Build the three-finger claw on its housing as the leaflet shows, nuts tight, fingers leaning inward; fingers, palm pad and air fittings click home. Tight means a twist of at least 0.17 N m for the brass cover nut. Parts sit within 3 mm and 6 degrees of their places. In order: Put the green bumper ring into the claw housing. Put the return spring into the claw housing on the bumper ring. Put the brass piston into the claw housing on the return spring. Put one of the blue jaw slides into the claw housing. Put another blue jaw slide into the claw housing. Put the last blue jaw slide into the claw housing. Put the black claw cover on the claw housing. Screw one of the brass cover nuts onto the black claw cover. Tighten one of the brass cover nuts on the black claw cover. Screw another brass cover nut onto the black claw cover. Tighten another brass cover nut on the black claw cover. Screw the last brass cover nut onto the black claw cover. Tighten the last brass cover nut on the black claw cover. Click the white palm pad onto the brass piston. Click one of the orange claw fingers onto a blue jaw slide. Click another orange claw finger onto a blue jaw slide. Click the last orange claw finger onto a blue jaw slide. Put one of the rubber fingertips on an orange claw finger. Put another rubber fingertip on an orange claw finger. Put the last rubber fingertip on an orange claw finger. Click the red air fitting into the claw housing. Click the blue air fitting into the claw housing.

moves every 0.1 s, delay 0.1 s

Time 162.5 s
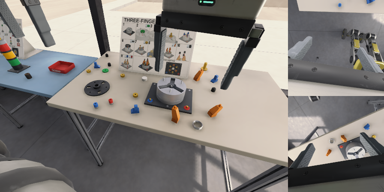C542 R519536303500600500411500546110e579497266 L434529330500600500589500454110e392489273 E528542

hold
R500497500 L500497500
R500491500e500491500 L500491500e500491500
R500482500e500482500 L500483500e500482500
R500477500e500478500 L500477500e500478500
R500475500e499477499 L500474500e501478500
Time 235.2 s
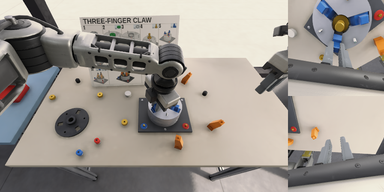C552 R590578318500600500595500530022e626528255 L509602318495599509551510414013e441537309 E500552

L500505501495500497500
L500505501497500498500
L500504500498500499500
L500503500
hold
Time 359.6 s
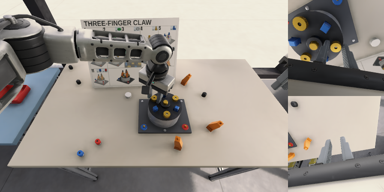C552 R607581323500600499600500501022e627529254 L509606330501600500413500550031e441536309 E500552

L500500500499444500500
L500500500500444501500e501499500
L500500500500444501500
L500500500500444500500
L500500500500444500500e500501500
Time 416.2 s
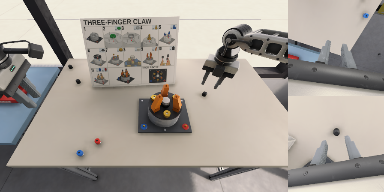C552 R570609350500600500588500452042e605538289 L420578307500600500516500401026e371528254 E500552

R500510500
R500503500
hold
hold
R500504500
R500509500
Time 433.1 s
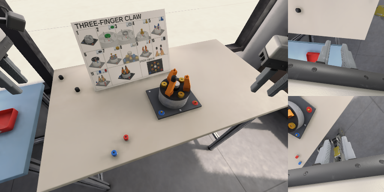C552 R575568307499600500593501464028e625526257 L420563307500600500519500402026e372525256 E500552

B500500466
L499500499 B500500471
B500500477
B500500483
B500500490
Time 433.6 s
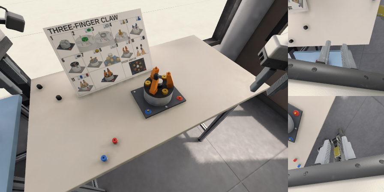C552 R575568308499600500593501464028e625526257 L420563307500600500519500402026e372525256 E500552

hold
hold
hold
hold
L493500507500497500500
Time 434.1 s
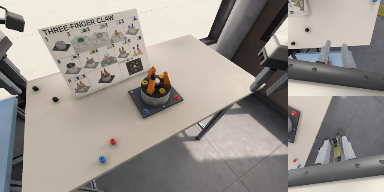C552 R575568308500600500593500464028e625526257 L420563307500600500519500402026e372525256 E500552

L484499515500494499500
L473500523500491498500
L465502531501486497516
L461504536502481497500
L459506538502477497500
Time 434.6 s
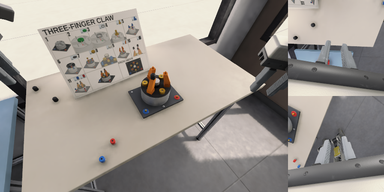C552 R575568308500600500593500464028e625526257 L409564317503600501534500406031e372526256 E500552

L460509538503474496500
L462511536504472496500
L464514533504471497500
L466516532505470497500
L468520531506470498500e504502509
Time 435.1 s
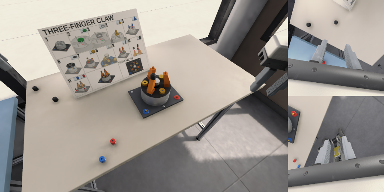C552 R575567308500600500593500464028e625526257 L389568335508599507571499429042e374527261 E500552

L470523529505471498500e505503511
L473525525505473498500e505505511
L477527522505476499500
L480530520505478500500
L482534518505479500500
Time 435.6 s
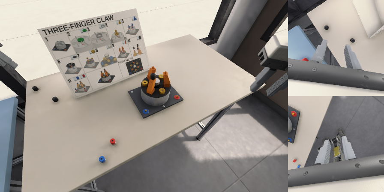C552 R575568308500600500593500464028e625526257 L373580350506598520597499475042e376530268 E500552

L485538515504482500500
L488540512503484501500
L492540508503486501500
L495539506503488500500
L497532503503491500500
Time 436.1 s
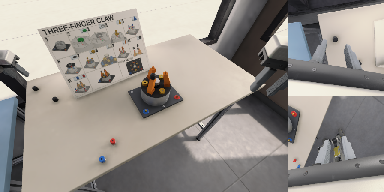C552 R575567308500600500593500464028e625526257 L364603358496596527599500512042e380537273 E500552

L499522502502494501500
L499511501
L500503500500499500500
hold
hold
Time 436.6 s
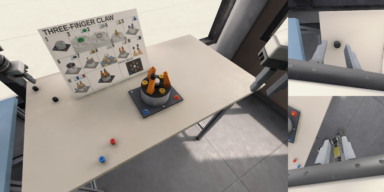C552 R575567308500600500593500464028e625526257 L362613359493595529597500522042e381541275 E500552

L504504500
L507509501e502500502
L505512500e502501504
L501512500
L499513500
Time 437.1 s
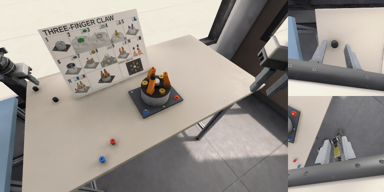C552 R575568308500600500593500464028e625526257 L364616359493595529597500522042e382542276 E500552

L500512500
L501510500
L500508500
L500505500
L500503500
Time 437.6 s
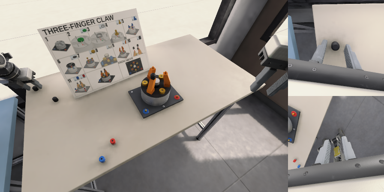C552 R575567308500600500593500464028e625526257 L364622359493596529597500522042e384545277 E500552

L500502500
hold
hold
L500500500500500499470
hold
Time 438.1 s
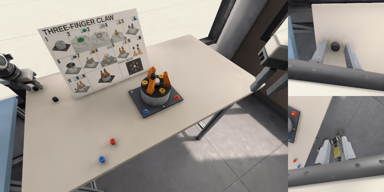C552 R575567308500600500593500464028e625526257 L364623359493595529597500523042e384545277 E500552

hold
hold
hold
hold
L501490500500501500490
L502479499
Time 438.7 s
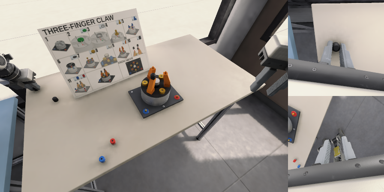C552 R575567308500600500593500464028e625526257 L365623359494596529597499522018e384545277 E500552

L504470497500502501500
L510466496500504500500
L517465494500505500500
L523467492500506500500
L531469489499507500500
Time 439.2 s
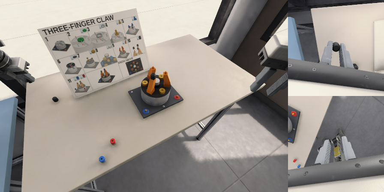C552 R575567308500600500593500464028e625526257 L371605357495595530599500516017e378538271 E500552

L538471487499508499500e492486486
L544474485500509499500
L548477484500511500500
L551480484499513500500
L553483484499514499500
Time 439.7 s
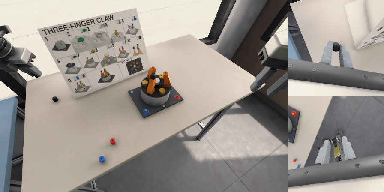C552 R575567308500600500593500464028e625526258 L394590349500595530600501498017e374532263 E500552

L555486485499515499500
L556487487500516500500
L556489488500517500500e507496516
L556491490499517500500e508495519
L557493492499517499500e514496523
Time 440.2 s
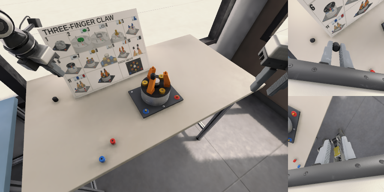C552 R575567308500600500593500464028e625526257 L424583341509596528595501468017e376531267 E500552

L557494493499518499500e516498527
L557494495500518500500e520499530
L557495498500517500500e523497531
L558496501500516500500
L558496503500516500500
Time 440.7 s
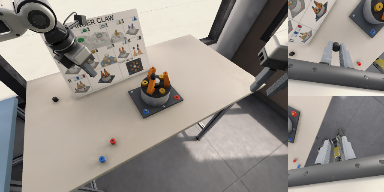C552 R575568308500600500593500464028e625526257 L456580339517596523579500439017e386529283 E500552

L558497504500515499500
L557497505500513499500
L557498507501512500500e543496527
L557499509501511500500
L556498510500510499500
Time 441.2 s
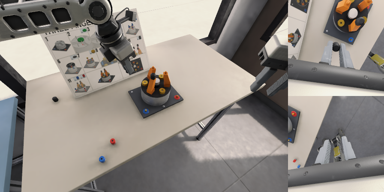C552 R575567308500600500593500464028e625526257 L488578342522596518560501420017e408528300 E500552

L555499511500509499500
L551500511501507500500
L545500510501506500500e545500508
L533500508500504499500e534497504
L521501505500502499500e520498501
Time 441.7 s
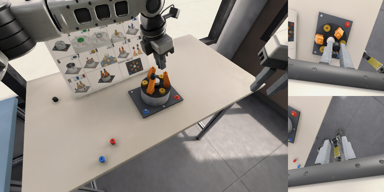C552 R575568308500600500593500464028e625526257 L516578347525596514548500412017e435529309 E500552

L509501503e508500500
L502500501e502500500
Le499503500
hold
hold
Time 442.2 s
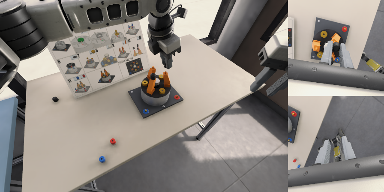C552 R575568308500600500593500464028e625527257 L520579348526596514547500412017e441529309 E500552

L499503501
L499506501500500501500
L499507501
L500507500
L500507500
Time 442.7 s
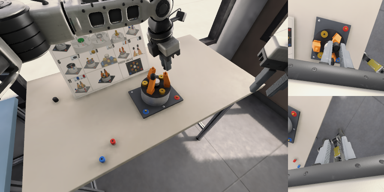C552 R575568308500600500593500464028e625526257 L519581349525596513547500412017e441530309 E500552

L500507500
L500506500
L500505500
L500505500
L500505500
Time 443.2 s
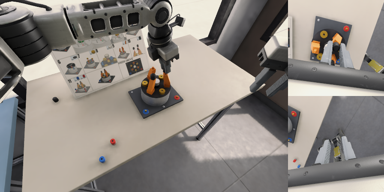C552 R575568308500600500593500464028e625526257 L519585349525596514547500412017e441532309 E500552

L500504500
L500505500
L500508500
L500509500
hold
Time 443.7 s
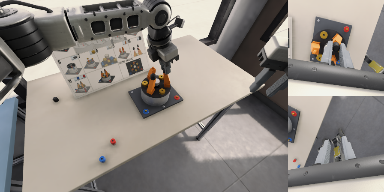C552 R575568308500600500593500464028e626526258 L520585349526596514547501412017e441533310 E500552

L500510500
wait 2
L499505499
L499501499
L500495500
L500490499499500501500
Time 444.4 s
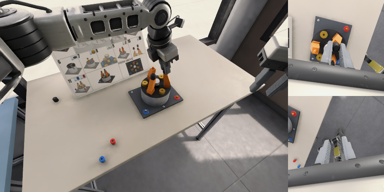C552 R575568308500600500593500464028e625526257 L519585349525596514547500412017e441532309 E500552

L501487499
L500489499
L500494500
hold
hold
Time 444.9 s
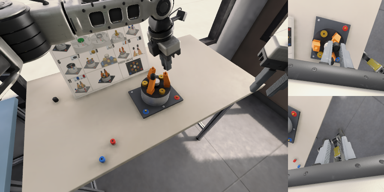C552 R575568308500600500593500464028e625526257 L519580348525596513547500412017e441530309 E500552

L499502501
L499505501
L499507500501500499500e496502500
L500508500e498499501
L500506500e500501500
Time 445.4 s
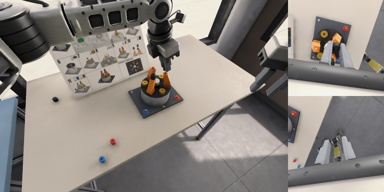C552 R575568308500600500593500464028e625526257 L519582349525596514547500412017e441530309 E500552

L501504500
L500505500
L500505500
L500505500
L500505500
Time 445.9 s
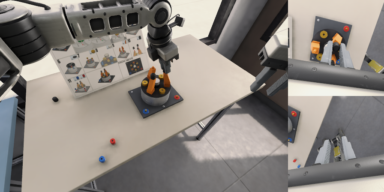C552 R575567308500600500593500464028e625526257 L519584349525596514547500412017e441531309 E500552

L500506500
L500508499
hold
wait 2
L500504499
L500500499498500501500
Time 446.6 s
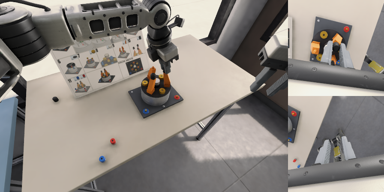C552 R575567308500600500593500464028e625526258 L519585349526595515547501412017e440532310 E500552

L500494500
L500488500499501501500
L500487500
L500489500
L500494500
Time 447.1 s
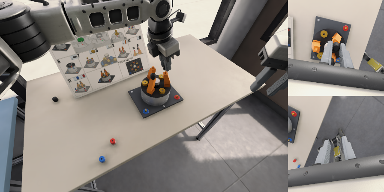C552 R575567308500600500593500464028e625526257 L519581349525596513546500411017e441530309 E500552

hold
hold
L501503500
L501506500
L501508500500500499500
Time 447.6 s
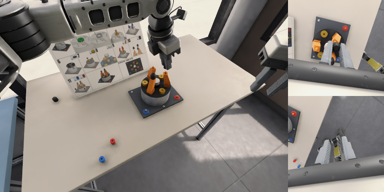C552 R575567308500600500593500464028e625526257 L520580349525596513546500411017e441529309 E500552

L500508500
L499507500
L500506500
L500505500
L500504500
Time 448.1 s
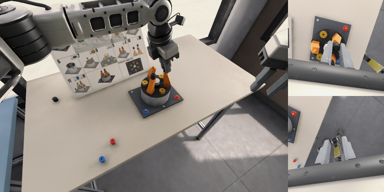C552 R575567308500600500593500464028e625526257 L520584349526596512546499411017e441532309 E500552

L500504500
L500505500
L500507500
L500508500
L500509499
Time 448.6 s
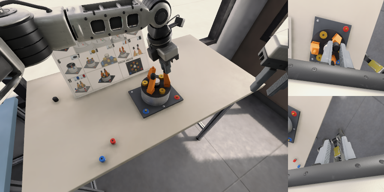C552 R575567308500600500593500464028e625526258 L520585349526595513546500411017e441533310 E500552

hold
hold
L500504500
L500500500499500502500
L500494500e504492501
L500488500
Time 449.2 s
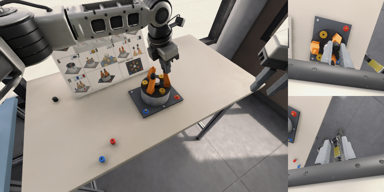C552 R575567308500600500593500464028e625526257 L520584349525596513546500411017e441532309 E500552

L500486500
L501489500
L501494500
L500498500
hold
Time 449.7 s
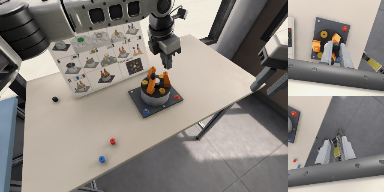C552 R575567308500600500593500464028e625526257 L520579349525596513546500411017e442529309 E500552

hold
L499503500
L498506499
L498509499
L499509500
L500508500
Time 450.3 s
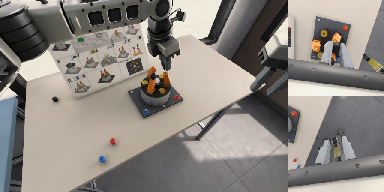C552 R575567308500600500593500464028e625526257 L519581349525596513546500411017e441530309 E500552

L500506500
L500504500
L500504500
L500505500
L500505500
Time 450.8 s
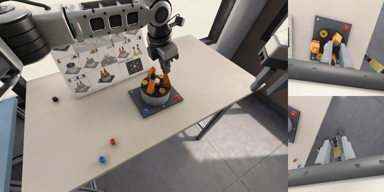C552 R575567308500600500593500464028e625526257 L519584349525596513546500411017e441532309 E500552

L500507500500500500500
L500509500
hold
hold
L500507500
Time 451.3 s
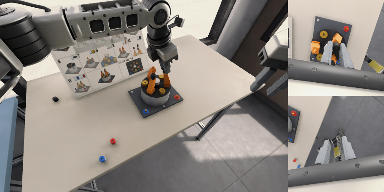C551 R575567308500600500593500464028e626526258 L519585349526595514546500411017e440532310 E500552

L500505500
L501504500
L503503501499500501500
hold
L502503500
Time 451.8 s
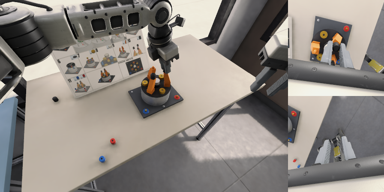C552 R575567308500600500593500464028e626526258 L520584349525596513546500411017e441532309 E500552

hold
hold
L501497500
L501491500
L501486501
L500485500
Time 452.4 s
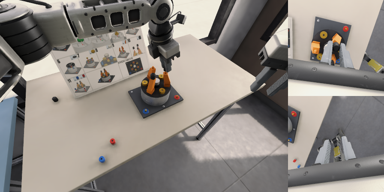C552 R575567308500600500593500464028e625526257 L520582349525596513546500411017e442531309 E500552

L500491500
L500497500
hold
hold
L500503500
L500506500e500501500
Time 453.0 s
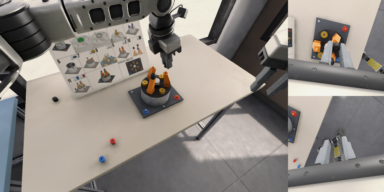C552 R575567308500600500593500464028e625526257 L520579349525596513546500411017e442529309 E500552

L500508500e500501500
L500508500e499502500
L500508500
L500507500
L500506500
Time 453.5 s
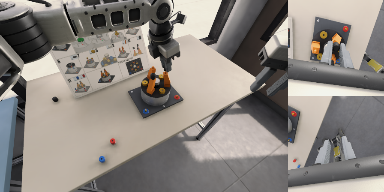C552 R575567308500600500593500464028e625526257 L520583349525596513546500411017e442530309 E500552

L500505500501500499500
L500504501
L500505500
L500505500
L500505500
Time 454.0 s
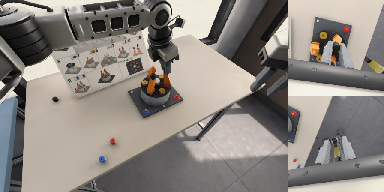C552 R575567308500600500593500464028e625526257 L520586349526596514546500411018e441532309 E500552

L500505500
L500504500
L500502500
hold
hold
L500500500
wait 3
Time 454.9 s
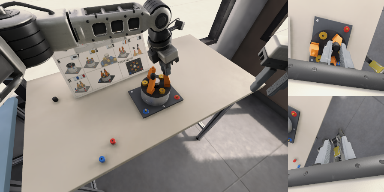C552 R575567308500600500593500464028e625526257 L520587349526596514546500411019e441533309 E500552

L500500500500500500510
L500500500500500500509
hold
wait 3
L498491500500499501500
L494482500499498501500
